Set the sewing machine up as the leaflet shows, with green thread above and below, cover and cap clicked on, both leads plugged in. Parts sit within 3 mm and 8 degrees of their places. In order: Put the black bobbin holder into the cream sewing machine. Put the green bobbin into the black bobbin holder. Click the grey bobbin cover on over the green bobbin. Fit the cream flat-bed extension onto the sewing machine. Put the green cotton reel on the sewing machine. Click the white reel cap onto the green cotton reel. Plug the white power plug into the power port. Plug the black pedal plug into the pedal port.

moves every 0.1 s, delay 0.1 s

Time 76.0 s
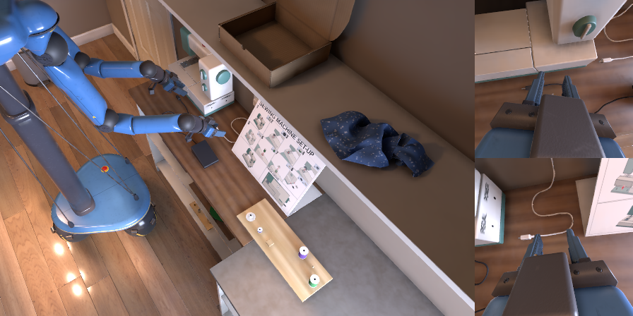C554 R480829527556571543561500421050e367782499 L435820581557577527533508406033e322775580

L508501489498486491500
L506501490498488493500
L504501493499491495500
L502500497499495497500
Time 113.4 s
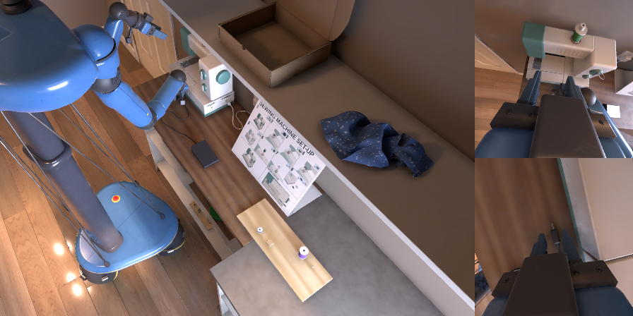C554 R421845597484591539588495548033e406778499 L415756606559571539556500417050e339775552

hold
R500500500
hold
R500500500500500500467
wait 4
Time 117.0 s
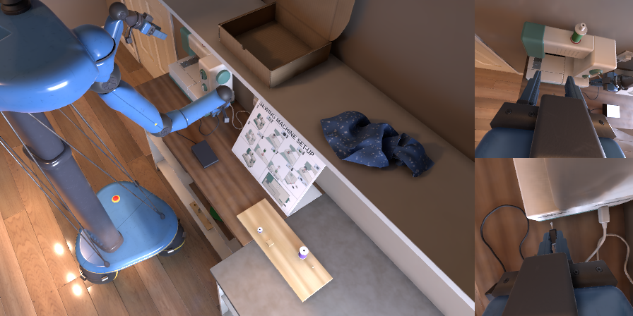C554 R471837560477591535583500555013e423777489 L415756606559571539556500417050e339775552

R503498510
R500499510
R497500507
R497499505
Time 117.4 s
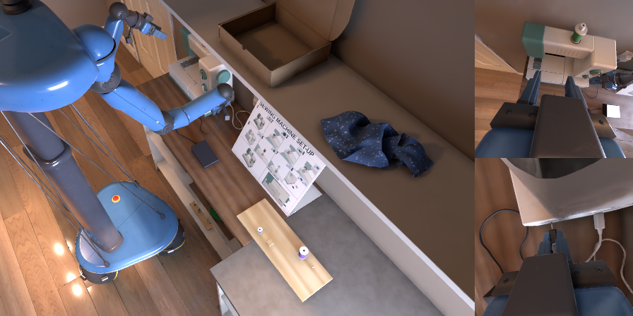C554 R471837563477591535583500555013e424776491 L415756606559571539556500417050e339775552

R497499505
R497499505
hold
hold
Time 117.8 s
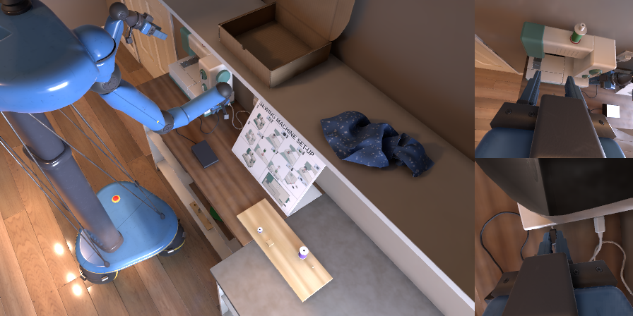C554 R471837564477591535583500555013e424776492 L415756606559571539555500417050e339775552

hold
R497499505
R495499508
R493499511
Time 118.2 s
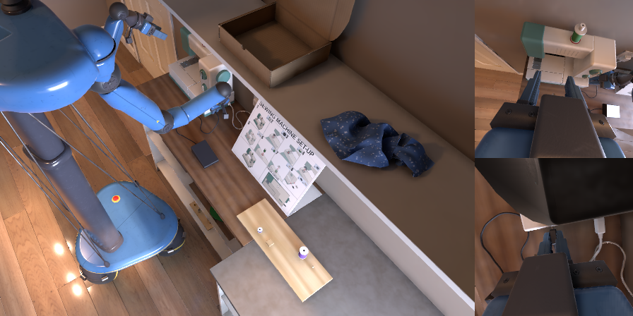C554 R470837565477591534583500555013e424776492 L415755606559571539555500417050e339775552

R492500513
hold
hold
R496500506
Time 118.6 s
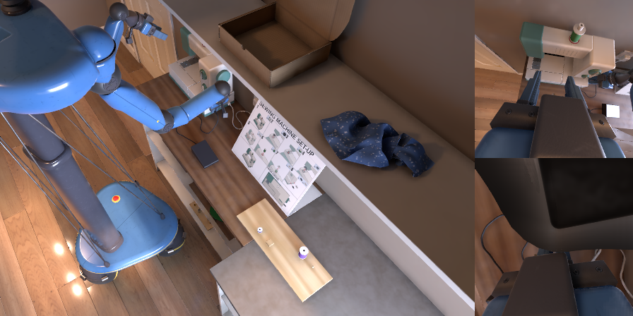C554 R470837566478591534583500555013e424776493 L416755605559571539555500417050e340775552

R498500503
R500500500502500501500
R501499498
R501499499
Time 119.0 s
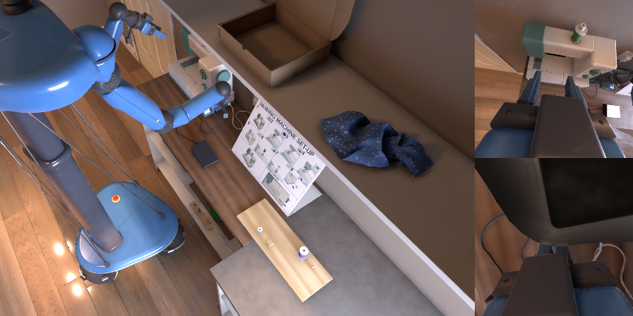C554 R470837566477591534583500556013e424776493 L415756606558571539556500417050e339775552

R501499499
hold
hold
R500499500
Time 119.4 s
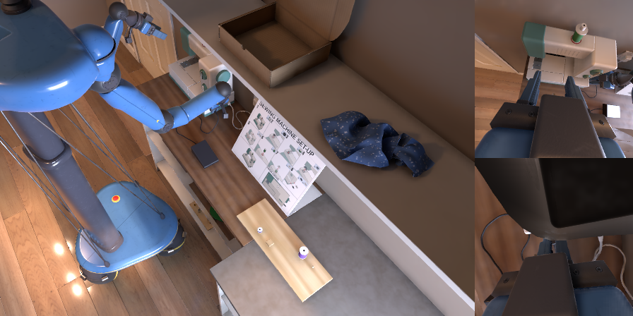C554 R470837566476591535583500556013e424776492 L415756606559571539556500417050e339775552

R499499501500500500514
hold
hold
R500499500
hold
